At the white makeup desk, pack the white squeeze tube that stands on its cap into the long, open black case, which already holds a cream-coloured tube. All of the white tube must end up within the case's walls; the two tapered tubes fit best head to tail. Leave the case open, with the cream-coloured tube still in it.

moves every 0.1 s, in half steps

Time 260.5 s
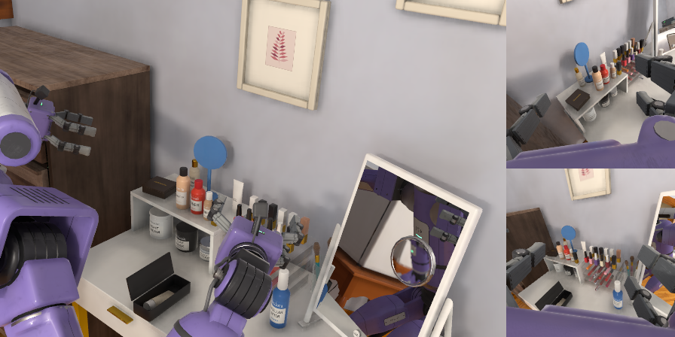C525 R508628468508507599593536490128e458687372 L402634574592529527527502404128e271655549

L500500500500500500460
L516498504499498503460
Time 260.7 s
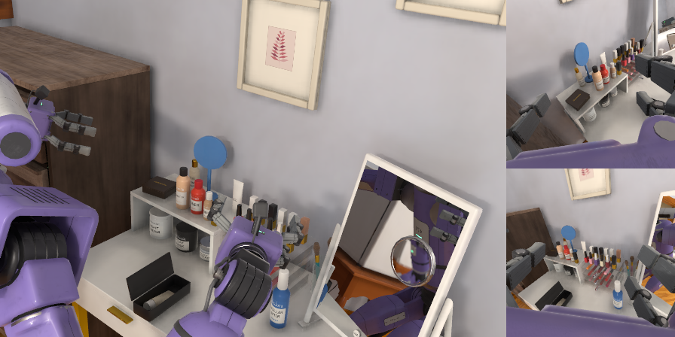C525 R508628468508507599593536490128e458687372 L402634574592529527527503404128e271655549

L543496507498496504460
L562496508497492506500
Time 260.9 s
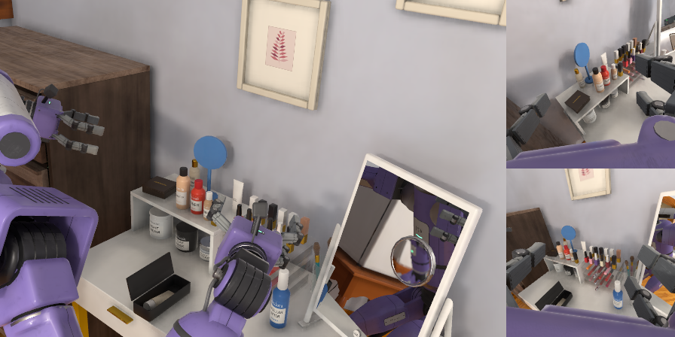C525 R508628468508507599593536490128e458687372 L408633576591532528529502404128e274649554

L568496505496490509500
L567494503497490511460
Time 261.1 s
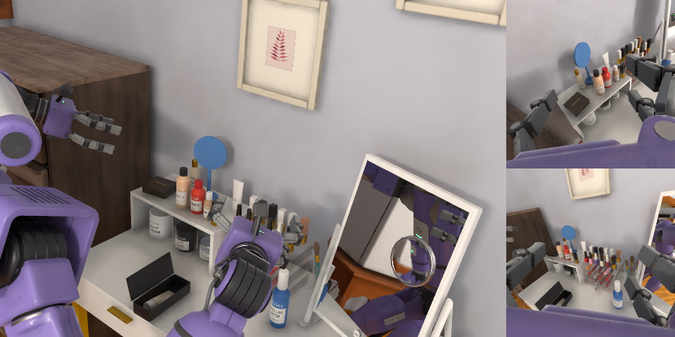C525 R508628468508507599593536490128e459686372 L416633576588536531533501406101e279638561

L552494502498490508460
L534496503499492505470
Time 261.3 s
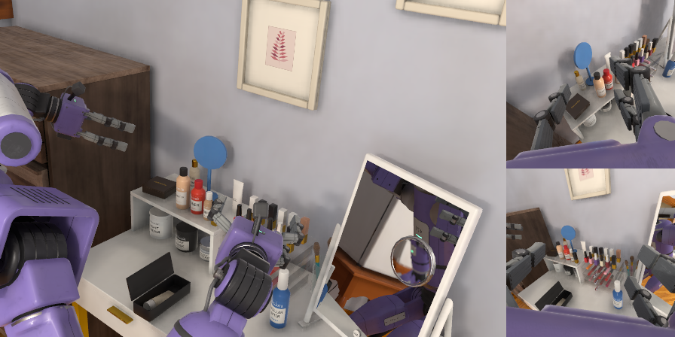C525 R508628468508507599593536490128e458686372 L421632576586538535537502407066e284623565

L524496502498494504500
L524496502e536504525
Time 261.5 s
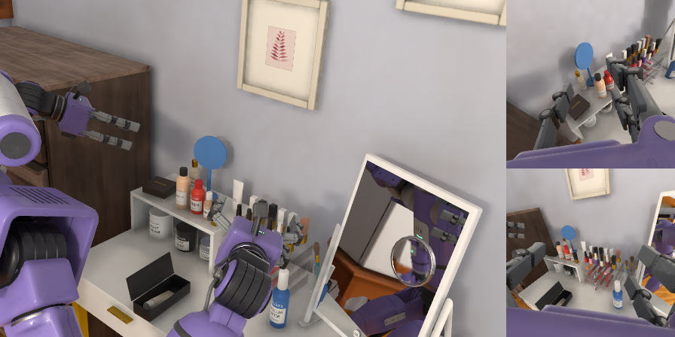C525 R508628468508507599593536490128e458686372 L423632577584539536539502408060e288618567

L527498503499496503500e548532535
L531498501498496504500e560548539
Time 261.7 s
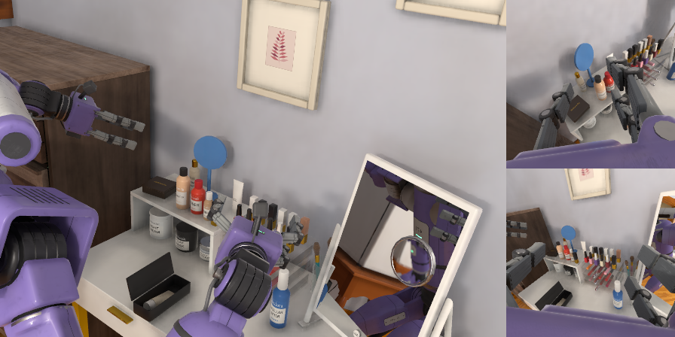C525 R508628468508507599593536490128e459687372 L426631577583541538540502408060e293622571

L539496500498496504500
L539498500498496504500
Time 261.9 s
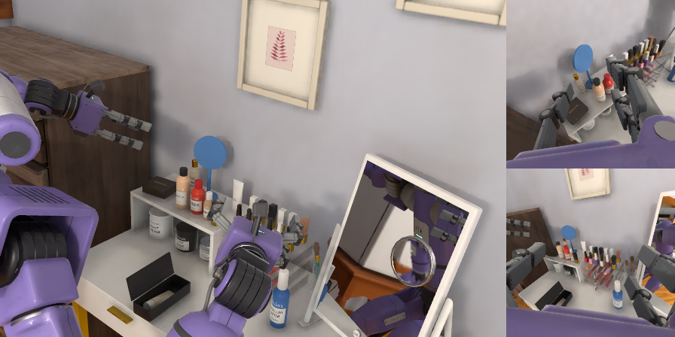C525 R508628468508507599593536490128e458686372 L431631577582542538542501409060e300628575

L523498500
hold
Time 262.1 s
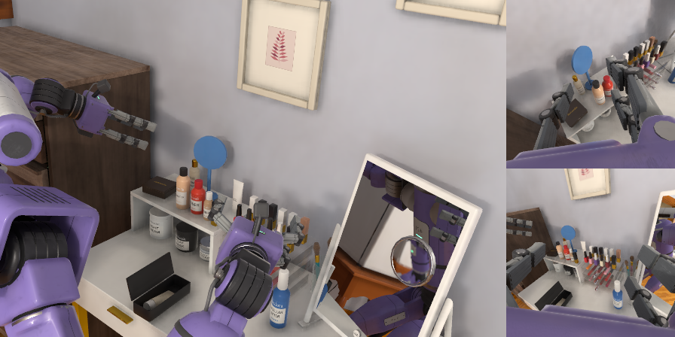C525 R508628468508507599593536490128e458686372 L433631577582543538542501409060e305630578

hold
hold
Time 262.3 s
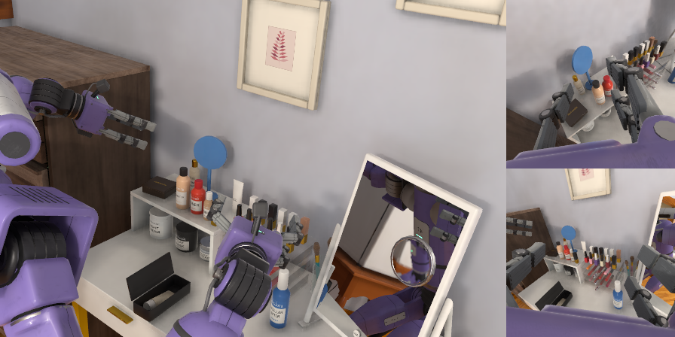C525 R508628468508507599593536490128e458686372 L432631577582543538542501409060e305630578

Le496486498
L502500499e490462494
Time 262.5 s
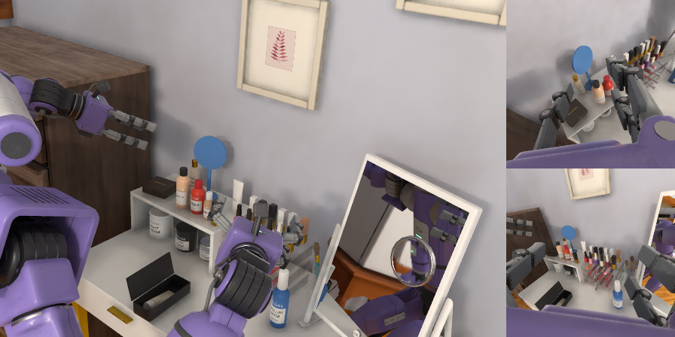C525 R508628468508507599593536490128e458687372 L433631577582543539542501409060e305629578

Le483446491
Re501500502 Le484442488
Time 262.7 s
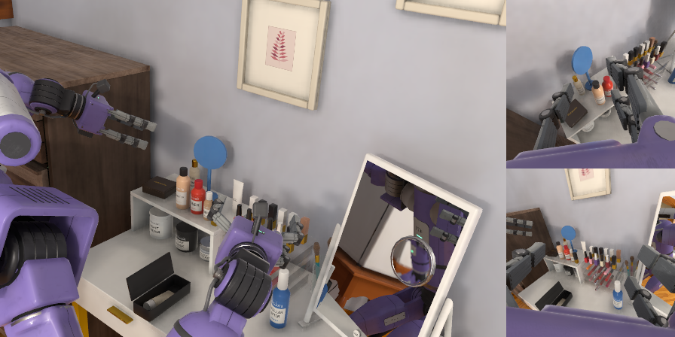C525 R508628468508507599593536490128e458686372 L433631577582543539542501409060e303623577

Le486448487
Le488454488
